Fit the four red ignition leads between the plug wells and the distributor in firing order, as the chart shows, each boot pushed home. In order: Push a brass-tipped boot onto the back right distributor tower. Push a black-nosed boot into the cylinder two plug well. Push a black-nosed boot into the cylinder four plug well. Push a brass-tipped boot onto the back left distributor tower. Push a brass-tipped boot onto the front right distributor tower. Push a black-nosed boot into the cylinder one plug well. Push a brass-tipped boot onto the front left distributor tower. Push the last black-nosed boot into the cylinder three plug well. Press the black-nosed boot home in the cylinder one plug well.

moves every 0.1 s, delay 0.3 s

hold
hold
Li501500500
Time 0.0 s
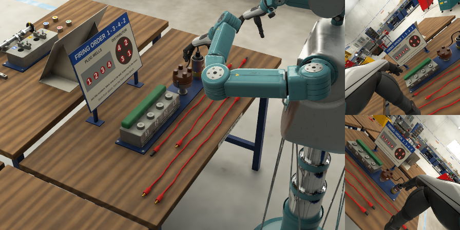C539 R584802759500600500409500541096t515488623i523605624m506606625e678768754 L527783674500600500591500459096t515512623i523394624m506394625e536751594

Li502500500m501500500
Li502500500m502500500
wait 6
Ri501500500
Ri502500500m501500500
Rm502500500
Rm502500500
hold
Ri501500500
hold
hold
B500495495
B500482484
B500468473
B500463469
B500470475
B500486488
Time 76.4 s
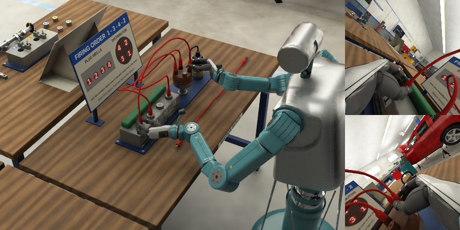C539 R520849766402507516516499599011t522535624i524561626m507560624e629866748 L465862676429507570570501571011t521466624i525440625m506441625e547866597

hold
hold
R498511501
R498507501
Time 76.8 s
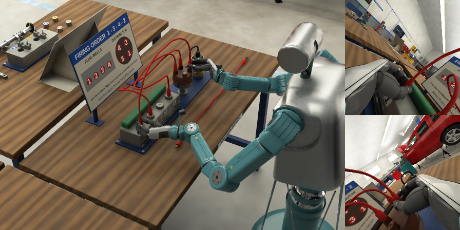C539 R520849766402507516516499599011t522535624i524561626m507560624e629866748 L465863676429507570570501571011t521466624i525440625m508440625e547866597

R498504500
R498501500
R498501500
hold
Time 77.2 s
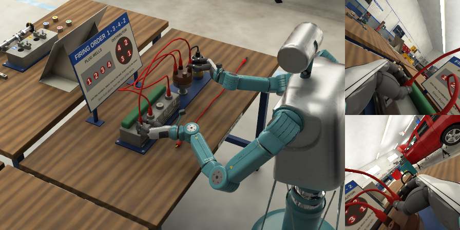C539 R520848766402509516516500599011t521535624i524561626m507560624e629866749 L465863676429507570570501571011t521466624i525440625m508440625e547867597

hold
Rt500515495i499491497m500493497
Rt501500500i501500500m500499500
Rt500499500i500501500m500501500
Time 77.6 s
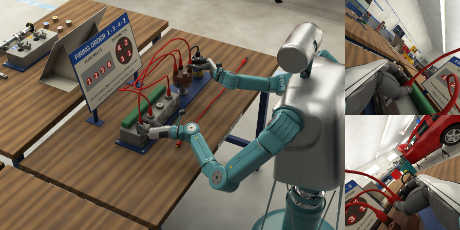C539 R520848766402510516516500599011t520535624i523561626m506560624e629866749 L465863676429508570570501571011t521466624i525440625m508440625e547867597

Rt500499500i499502500m500501500
Rt499499500i499502500m500502500
Rt499498500i500503500m500502500
Rt497495500i500504500m500505500
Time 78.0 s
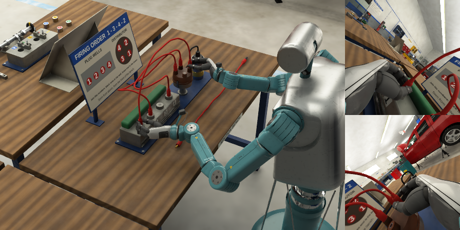C539 R520848766402510516516500599015t521532624i524563626m507562625e629866749 L465863676429508570570501572011t521466624i525440625m508440625e547867597

Rt496496500i500503499
Rt496497500i500501499m500502500
hold
Ri501500500
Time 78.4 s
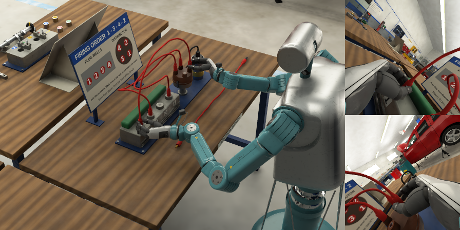C539 R520848766402510516516500599022t519529624i523566626m507565625e629866749 L465863676429508570570501572011t521466624i525440625m508440625e547867597

Rt499500500
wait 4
R497502501
R497503502
R497502501
hold
